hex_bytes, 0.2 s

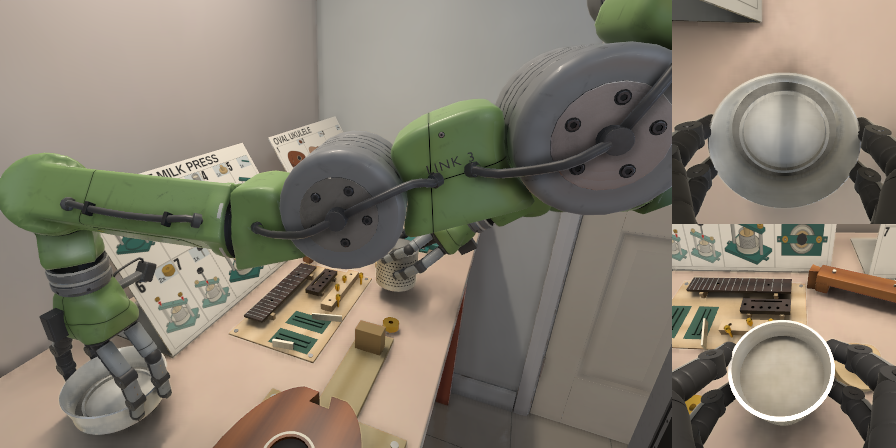R 119 350 649, -74 62 28, 35 0 94, 70, tips 18 -45 146, 18 41 146, -18 41 147, -18 -45 147. L -289 379 367, 0 100 0, 91 0 -42, 109, tips 19 64 148, 18 -61 147, -18 -60 147, -18 60 147. Base. Camera 440, 0 40 92, 100 1 0

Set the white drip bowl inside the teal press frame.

9907FE6B68008008008FB8008008008008008008008008008008008007FD80C62C800800800429800800800800800800800800800800800800800800800
